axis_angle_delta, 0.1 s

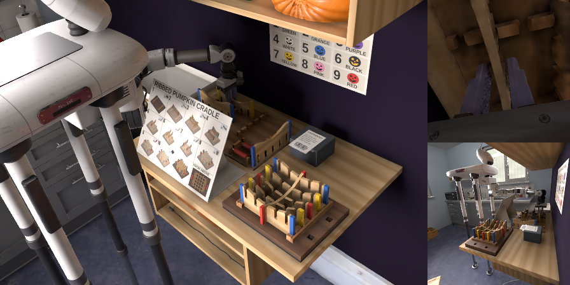R 765 46 49, 0 0 -100, -100 6 0, 20. Base. Camera -325 -1027 1034, 52 59 -62, 68 -72 -11

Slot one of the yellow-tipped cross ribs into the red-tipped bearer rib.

position: 0.0 0.0 -1.7; rotation: 0.03 -1.00 0.06 0.1
base: 0.0 0.0 0.0
